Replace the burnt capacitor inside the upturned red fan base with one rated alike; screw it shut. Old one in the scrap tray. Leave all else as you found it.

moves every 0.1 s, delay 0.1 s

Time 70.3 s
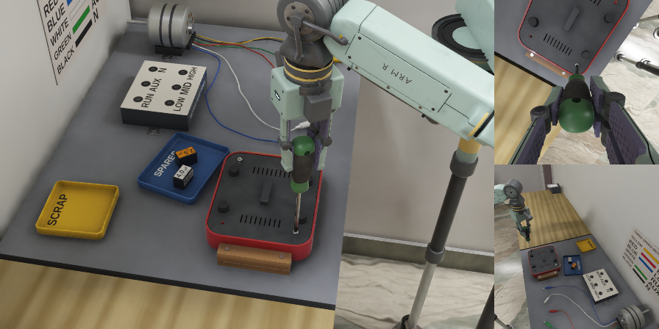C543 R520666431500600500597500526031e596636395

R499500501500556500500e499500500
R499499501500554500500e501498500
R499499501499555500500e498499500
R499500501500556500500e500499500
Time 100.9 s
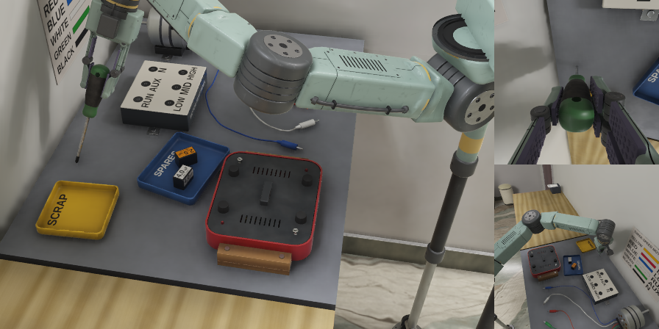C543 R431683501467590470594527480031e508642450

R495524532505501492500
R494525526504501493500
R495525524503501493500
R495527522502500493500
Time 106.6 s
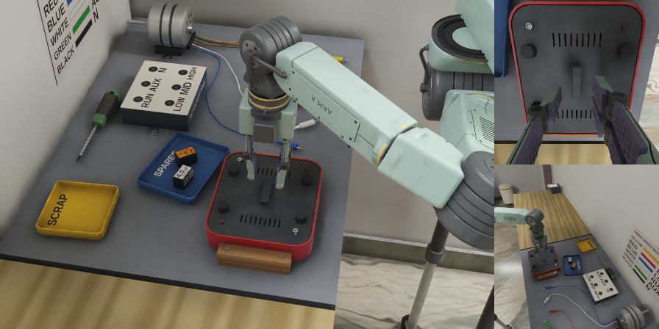C543 R508695453500600500598500482036e573648392

R500521499
R500515500500500499500
R500511500
R500505500
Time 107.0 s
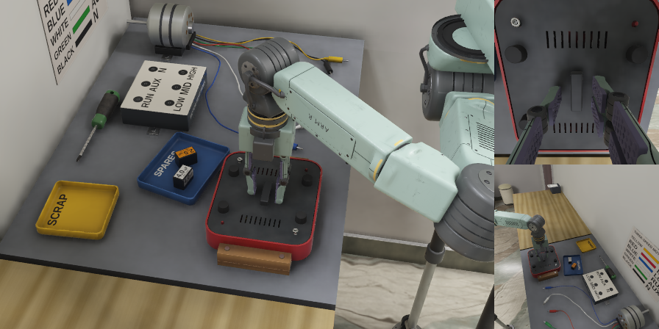C543 R508703453500600500598500482036e572653391

hold
hold
R500500500500500500464
hold
hold
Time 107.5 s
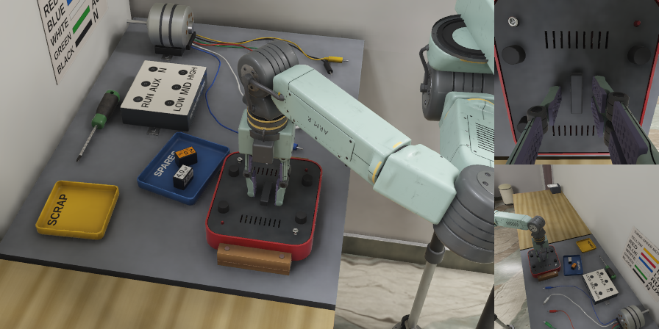C543 R508704453501600500598499482035e572653391

hold
hold
hold
hold
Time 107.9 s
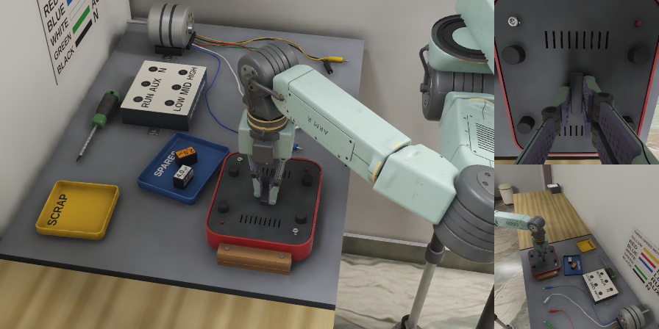C543 R508704453501600500598499482014e572653391

hold
hold
hold
R500499500
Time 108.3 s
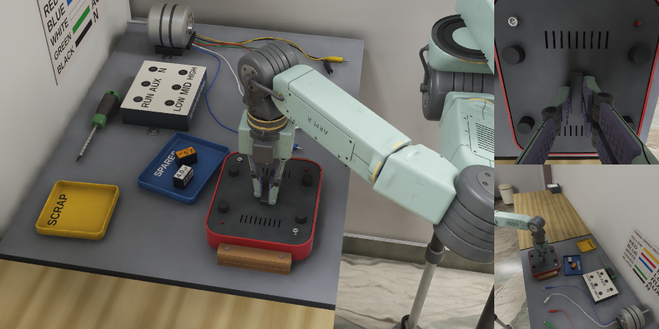C543 R508704453501600500598499482013e572653391

R500496500
R500494500
R500493500
R500493500
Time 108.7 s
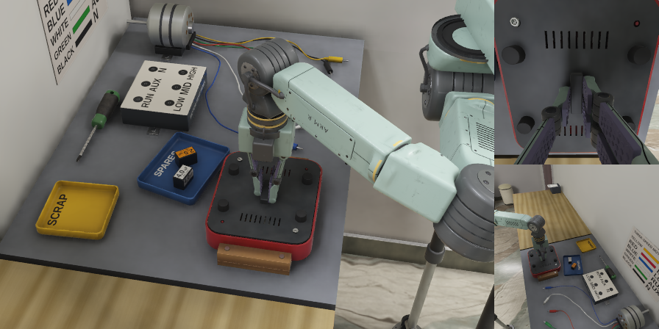C543 R508703453501600500598499482013e572653391

R500493500
R500495500
hold
hold
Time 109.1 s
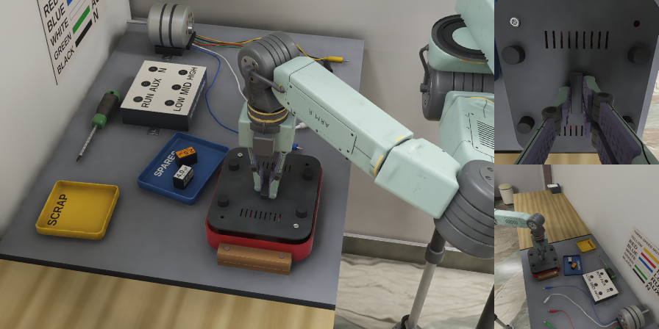C543 R508700453501600500598499482013e572651391

hold
R500494500
R499487501
R496477506500499500500
R493473513500498500500
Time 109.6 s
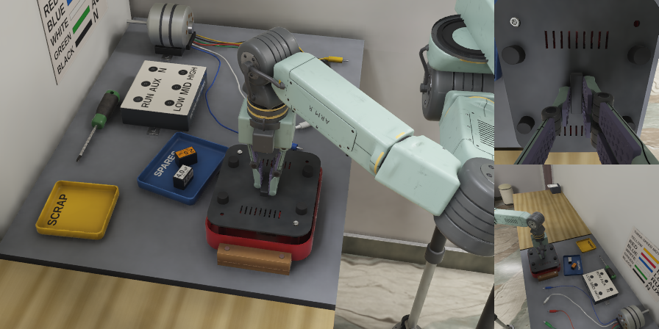C543 R508698453501600500598499482013e572650392

R485479524500496500500
R479492533500494500500
R474499539500493500500
R475500540500492501500
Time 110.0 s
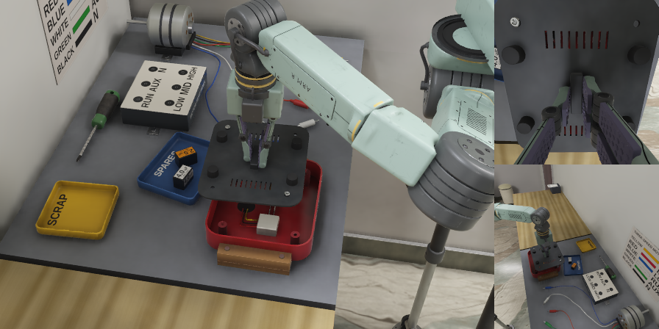C543 R502690462501600500599499488013e562643397

R475500540500492501500
R475500540500493501500
R474500540501493501500e460499526
R475500539501493501500e460507526
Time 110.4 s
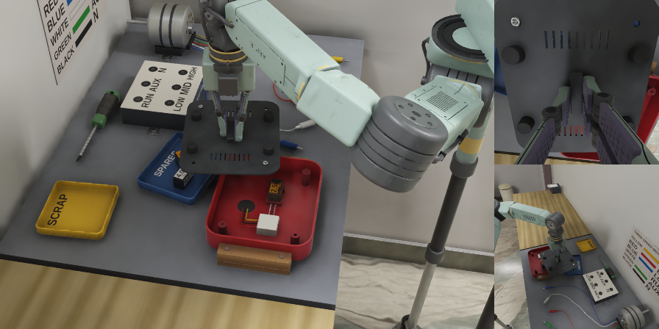C543 R491690479501600499600499499013e544637407

R475500539500492500500e462505529
R475500539500492500500
R475500540500493501500
R475500540500493501500
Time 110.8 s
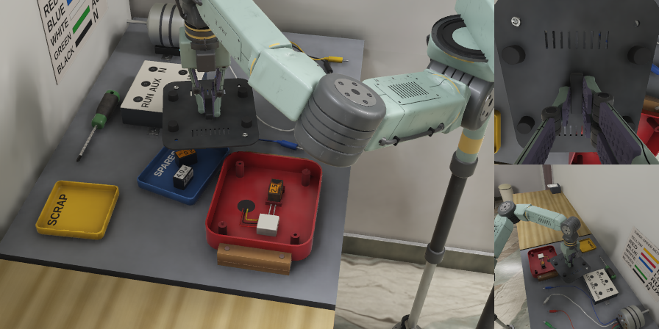C543 R481690496501600500600499510013e528638420

R475500538500493501500
R475500539501492501500
R475500539501492501500
R475500538500493501500
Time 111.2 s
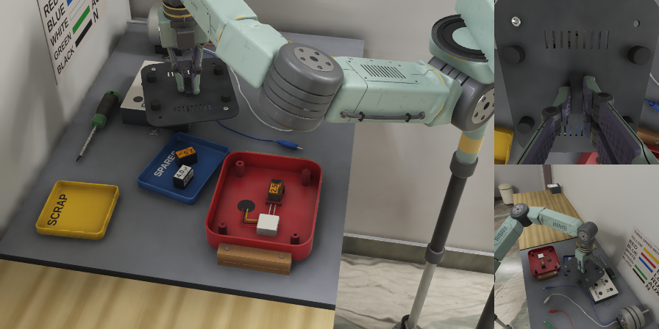C543 R470690513501600500598499521013e516637436

R475500538500493501500
R477503536500493501500
R483511526501495501500
R489519516
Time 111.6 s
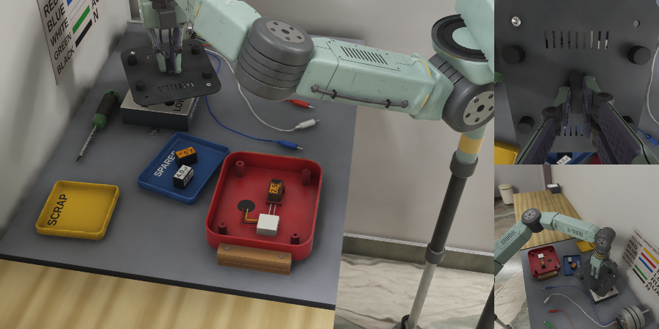C543 R460690529501600499595499531013e508638454

R495523507500499500500
R499522502
R500517500
R500510499
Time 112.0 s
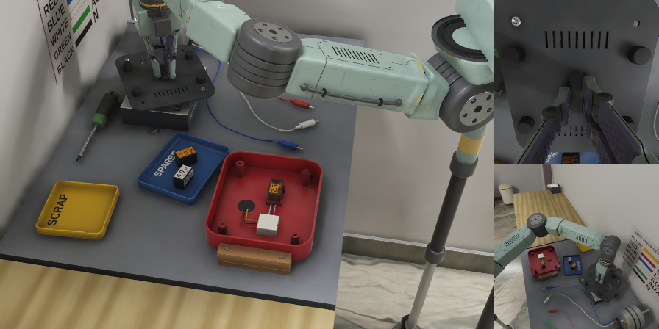C543 R457699533501600499594499533013e506642458

R500507499
R500507500
R500507500
R500506500
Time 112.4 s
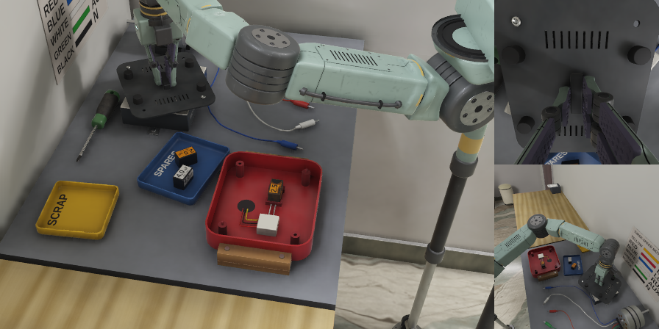C543 R457703533501600500594499533013e505644457

hold
R500502500500500500500
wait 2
R500501500
R500500499500500500523
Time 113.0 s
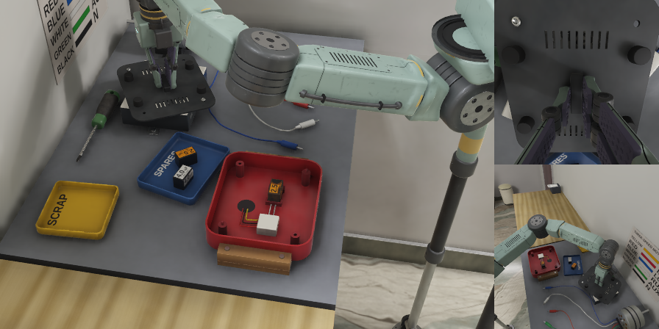C543 R457704533501600500594499533013e505645457

hold
hold
hold
hold
